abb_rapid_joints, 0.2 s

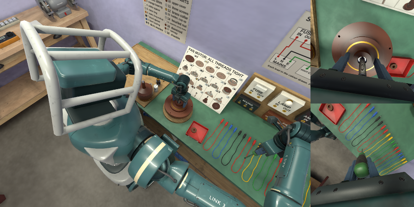R joints 118 83 -111 92 -86 97 -54, 401 -508 272, 0 0 -100, 89 -46 0, 29. L joints 72 5 -87 79 -108 88 73, 452 -43 104, 0 0 -100, 1 -100 0, 72. Torso joints 447. Base. Camera -10 -288 928, 36 37 -85, 67 -74 -3
T_ROB_R: MoveAbsJ [117.7,82.7,-110.7,92.0,-86.3,96.9,-54.0], vmax, fine, tool0;
T_ROB_R: g_MoveTo 28.8;
T_ROB_L: MoveAbsJ [72.0,5.3,-86.6,78.7,-108.1,88.0,73.5], vmax, fine, tool0;
T_ROB_L: g_MoveTo 71.8;
Set_torso [447.4];
Set_base [0.0,0.0,0.0];

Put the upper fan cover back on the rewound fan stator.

T_ROB_R: MoveAbsJ [117.8,82.8,-110.6,92.0,-86.3,97.0,-54.0], vmax, fine, tool0;
T_ROB_R: g_MoveTo 0.4;
T_ROB_L: MoveAbsJ [73.2,5.5,-85.7,79.7,-107.1,89.4,73.9], vmax, fine, tool0;
